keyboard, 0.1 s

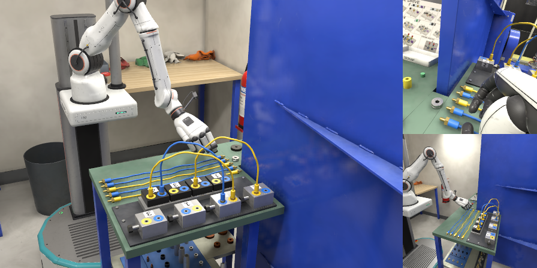R 54 748 1488, 46 89 4, 42 -18 -89, 10, tips 25 44 155, 25 88 157, 9 62 105, -14 57 93, -30 55 84. Base. Camera 787, 1 41 91, 100 -2 0

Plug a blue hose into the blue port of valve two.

> d3 f9 w1 x5 thumb 0 2 0 index 0 -2 0
